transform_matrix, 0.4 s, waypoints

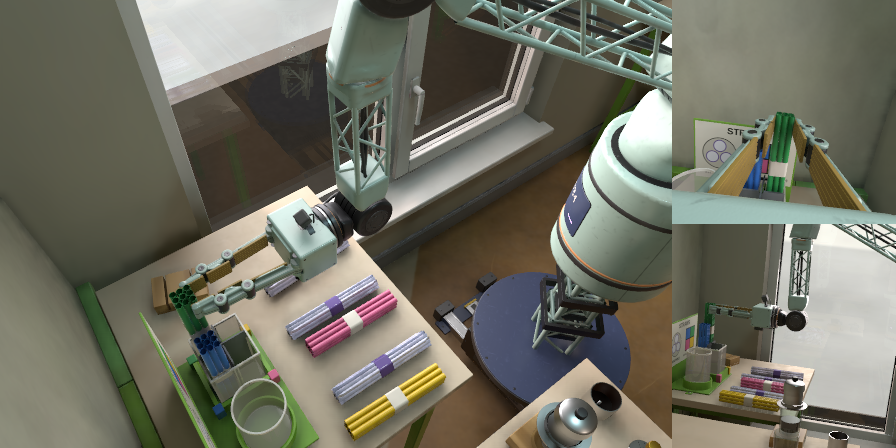R 836 473 1047, 70 71 0, 71 -70 0, 36. Base. Camera 517 858 1802, 13 -60 -79, -98 -20 -1
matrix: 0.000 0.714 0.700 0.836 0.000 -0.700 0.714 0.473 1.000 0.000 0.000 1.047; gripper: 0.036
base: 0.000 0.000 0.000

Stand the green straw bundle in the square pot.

matrix: 0.000 0.714 0.700 0.835 0.000 -0.700 0.714 0.473 1.000 0.000 0.000 0.998; gripper: 0.031
